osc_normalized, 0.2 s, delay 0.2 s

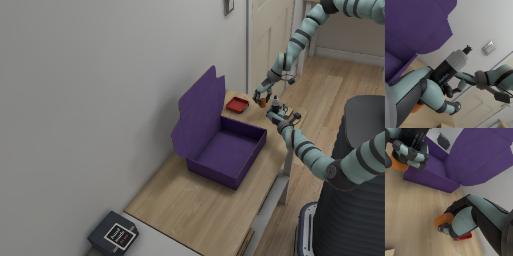R 468 -256 847, -1 0 -100, 84 54 -1, 20, tips 13 23 104, 18 56 105, 3 55 105. L 397 -180 899, -8 -100 4, -99 9 6, 0, tips 10 -13 104, 18 -24 78, 5 -28 61. Base. Camera 345 846 1723, 30 -67 -67, -95 -30 -12

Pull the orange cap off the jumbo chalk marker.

[-0.003, 0.001, -0.109, 0.000, 0.000, 0.000, 0.86, 0.000, 0.000, 0.000, 0.000, 0.000, 0.000, 0.000, 0.000, 0.000, 0.000, 0.000, 0.000, 0.000, 0.000, 0.000, 0.94, 0.000, 0.000, 0.000, 0.000, 0.000, 0.000, 0.000, 0.000, 0.000, 0.000, 0.000, 0.000]
